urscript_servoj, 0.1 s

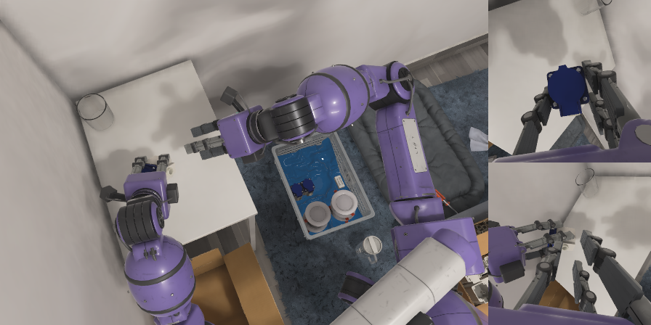R joints 123 93 -36 116 -97 80 90, 700 -197 241, 74 24 -63, -28 -74 -61, 25. L joints 122 29 -20 77 59 -97 -98, 794 -124 149, 35 -55 -76, 33 -68 65, 51. Torso joints 110. Camera 455 74 1062, 16 -31 -94, -92 -38 -3
servoj([2.1422, 1.6179, -0.6298, 2.0223, -1.6890, 1.3903, 1.5740]) # right
rq_move(205) # right
servoj([2.1224, 0.5070, -0.3488, 1.3358, 1.0279, -1.6843, -1.7161]) # left
rq_move(153) # left
set_torso([0.110])

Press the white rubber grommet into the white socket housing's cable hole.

servoj([2.1433, 1.6164, -0.6305, 2.0222, -1.6903, 1.3918, 1.5748]) # right
servoj([2.1369, 0.5157, -0.3990, 1.3169, 1.0310, -1.6878, -1.8578]) # left
rq_move(182) # left
